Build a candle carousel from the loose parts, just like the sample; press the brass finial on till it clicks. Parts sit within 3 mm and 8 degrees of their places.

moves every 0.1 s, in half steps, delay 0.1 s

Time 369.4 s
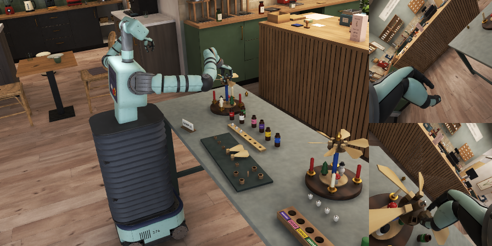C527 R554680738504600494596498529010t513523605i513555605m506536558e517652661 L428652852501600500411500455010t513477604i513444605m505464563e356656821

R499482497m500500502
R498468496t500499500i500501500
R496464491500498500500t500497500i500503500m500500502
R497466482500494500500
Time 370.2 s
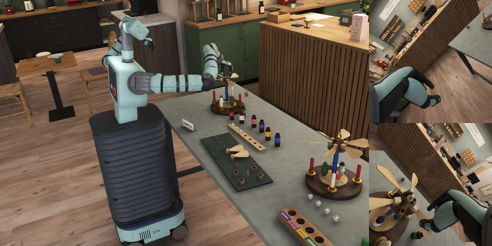C527 R553670727505600495591497541014t513520605i513558605m505536562e518650645 L428652853501600500411500455010t513477604i513444605m505464563e356656821

R489496389499470502500
R488500391499470502500
R487504393501470503500
R488506391501470503500
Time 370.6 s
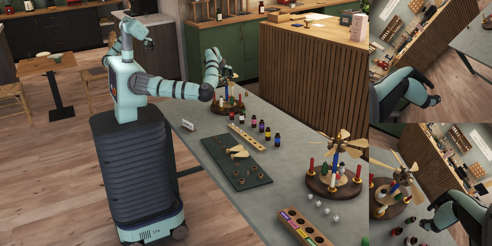C527 R551670700505600497578498563014t513520605i513558605m505536563e512654620 L428652852501600500411501455010t513477604i513444605m505464563e356656821

R489510389501470503500e446512405
R489512389501470503500e440510411
R488514391499470502500e438506419
R488514391499470502500e438506430
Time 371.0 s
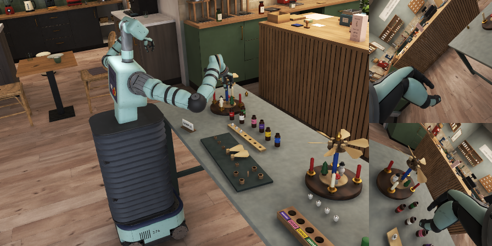C527 R549673680505600499564498577014t513520605i513558605m505536563e499656599 L428652852501600500411501455010t513477604i513444605m505464563e356656821

R489516394499470502500
R489520394499470502500
R489522394499470502500
R490522392500470504500e454514469
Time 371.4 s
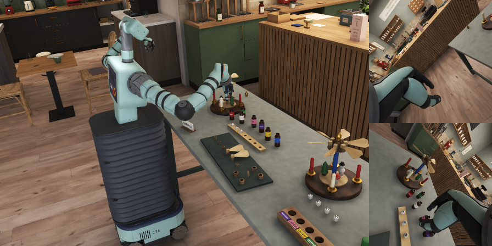C527 R547677657504600500544498590014t513520605i513558605m505536563e485657587 L428652852501600500411501455010t513477604i513444605m505464563e356656821

R489524394498470503500
R489528394499470502500
R489530397499470502500
R489534397498470503500
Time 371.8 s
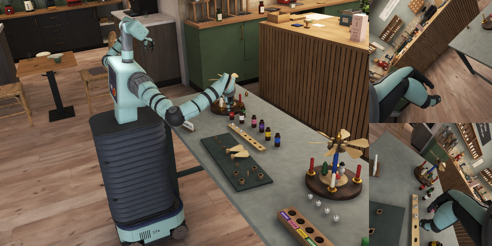C527 R545683634503600501523499597014t513520605i513558605m505536563e477660582 L428652852501600500411501455010t513477604i513444605m505464563e356656821

R488538398498470503500
R487540400497470501500
R489544401497470501500
R490550404498470503500
